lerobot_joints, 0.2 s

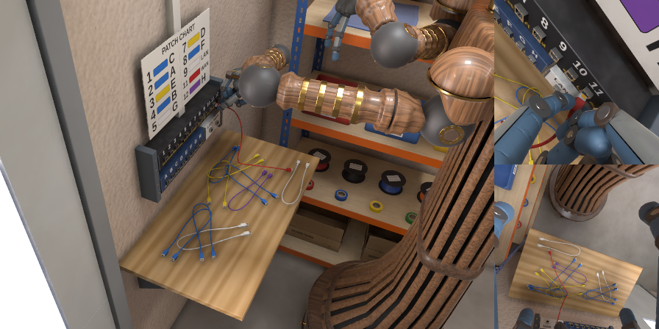R joints -73 103 59 138 -130 -112 -138, 355 -166 592, -19 15 -97, 43 90 5, 195, tips 0 -110 179, 109 0 179, 0 109 179, -109 0 179. L joints 12 93 -107 100 49 -83 -77, 770 -62 323, 64 13 -76, 76 5 65, 0, tips 0 -19 149, 14 -2 182, 0 23 111, -14 -1 182. Torso joints 495. Base. Camera 266 1226 1254, 22 -72 -66, -94 -34 5
{"right_j1.pos": -72.8, "right_j2.pos": 102.7, "right_j3.pos": 58.7, "right_j4.pos": 137.6, "right_j5.pos": -130.3, "right_j6.pos": -111.9, "right_j7.pos": -138.2, "right_grip.pos": 100, "right_thumb_x.pos": 0.0, "right_thumb_y.pos": -109.7, "right_thumb_z.pos": 178.9, "right_index_x.pos": 109.4, "right_index_y.pos": 0.0, "right_index_z.pos": 179.0, "right_middle_x.pos": 0.0, "right_middle_y.pos": 109.5, "right_middle_z.pos": 179.0, "right_ring_x.pos": -109.4, "right_ring_y.pos": 0.0, "right_ring_z.pos": 179.0, "left_j1.pos": 11.5, "left_j2.pos": 93.0, "left_j3.pos": -107.4, "left_j4.pos": 99.8, "left_j5.pos": 49.1, "left_j6.pos": -82.7, "left_j7.pos": -77.2, "left_grip.pos": 0, "left_thumb_x.pos": 0.0, "left_thumb_y.pos": -19.1, "left_thumb_z.pos": 149.4, "left_index_x.pos": 13.9, "left_index_y.pos": -2.5, "left_index_z.pos": 181.7, "left_middle_x.pos": 0.0, "left_middle_y.pos": 23.2, "left_middle_z.pos": 110.8, "left_ring_x.pos": -13.9, "left_ring_y.pos": -0.7, "left_ring_z.pos": 182.0, "t1.pos": 495.0, "forward.pos": 0.0, "left.pos": 0.0, "turn_left.pos": 0.0}

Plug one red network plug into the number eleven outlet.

{"right_j1.pos": -72.8, "right_j2.pos": 102.7, "right_j3.pos": 58.7, "right_j4.pos": 137.6, "right_j5.pos": -130.3, "right_j6.pos": -111.9, "right_j7.pos": -138.2, "right_grip.pos": 100, "right_thumb_x.pos": 0.0, "right_thumb_y.pos": -109.6, "right_thumb_z.pos": 178.9, "right_index_x.pos": 109.4, "right_index_y.pos": 0.0, "right_index_z.pos": 179.0, "right_middle_x.pos": 0.0, "right_middle_y.pos": 109.4, "right_middle_z.pos": 179.0, "right_ring_x.pos": -109.4, "right_ring_y.pos": 0.0, "right_ring_z.pos": 179.0, "left_j1.pos": 11.9, "left_j2.pos": 93.0, "left_j3.pos": -107.4, "left_j4.pos": 99.9, "left_j5.pos": 48.9, "left_j6.pos": -82.0, "left_j7.pos": -77.8, "left_grip.pos": 0, "left_thumb_x.pos": 0.0, "left_thumb_y.pos": -26.2, "left_thumb_z.pos": 141.1, "left_index_x.pos": 0.0, "left_index_y.pos": -2.4, "left_index_z.pos": 174.2, "left_middle_x.pos": 0.0, "left_middle_y.pos": 25.9, "left_middle_z.pos": 113.5, "left_ring_x.pos": 0.5, "left_ring_y.pos": -0.5, "left_ring_z.pos": 174.3, "t1.pos": 495.0, "forward.pos": 0.0, "left.pos": 0.1, "turn_left.pos": 0.0}
